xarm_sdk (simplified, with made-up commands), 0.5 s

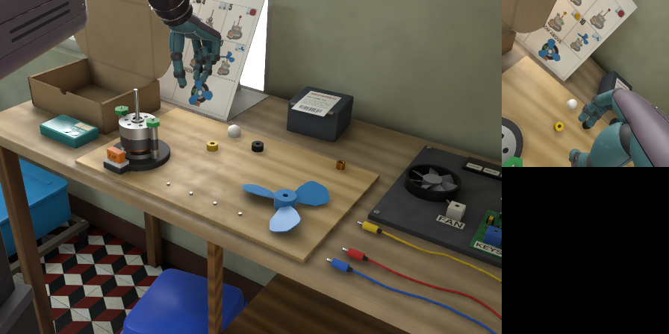R 504 -108 182, -12 -5 -99, 94 -34 -9, 40, tips 15 19 124, 24 74 125, 7 74 125, -10 40 66, -21 39 59. Base. Camera -455 -411 583, 84 16 -51, 20 -98 3
arm.set_servo_cartesian([504.2, -107.5, 182.0, -174.5, 4.8, 70.6])
arm.set_gripper_position(352)
arm.move_thumb(15.0, 19.3, 123.9)
arm.move_index(23.6, 74.0, 125.0)
arm.move_middle(6.7, 74.2, 124.9)
arm.move_ring(-9.9, 40.1, 65.8)
arm.move_little(-21.3, 39.0, 59.3)
base.move(0.0, 0.0, 0.0)

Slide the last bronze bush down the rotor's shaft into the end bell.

arm.set_servo_cartesian([516.0, -243.1, 136.1, -177.6, 2.3, 68.4])
arm.set_gripper_position(355)
arm.move_thumb(14.5, 19.3, 123.7)
arm.move_index(23.9, 73.6, 124.8)
arm.move_middle(7.1, 74.2, 125.0)
arm.move_little(-20.7, 39.1, 58.6)
base.move(0.1, 0.1, 0.0)
